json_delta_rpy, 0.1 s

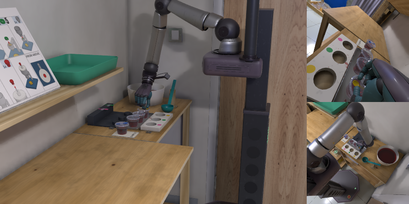R 464 0 44, -1 5 -100, 5 100 5, 7, tips 18 31 106, 18 63 108, 6 43 71, -10 41 64, -22 39 57. Base. Camera -175 1931 644, 29 -92 -26, -96 -30 0

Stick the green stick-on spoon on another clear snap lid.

{"arm": {"position": {"x": 4.2, "y": 0.0, "z": -0.3}, "rotation": {"roll": -0.5, "pitch": -0.1, "yaw": 0.0}, "grip": 0.07, "middle": {"middle_x": 0.0, "middle_y": -0.2, "middle_z": 1.3}}}
